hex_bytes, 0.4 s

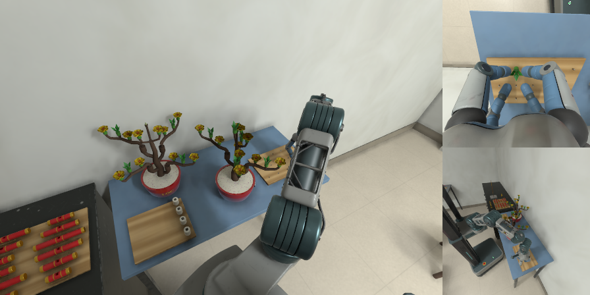R 357 713 679, -1 100 0, -95 -1 30, 35, tips 0 -27 158, 27 0 157, 0 27 157, -28 0 157. Base. Head -45 44. Camera 788, 0 69 72, 100 0 0

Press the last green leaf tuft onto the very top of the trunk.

8047FD85F81580A804C79800800800800800800800800800800800800800800800800800
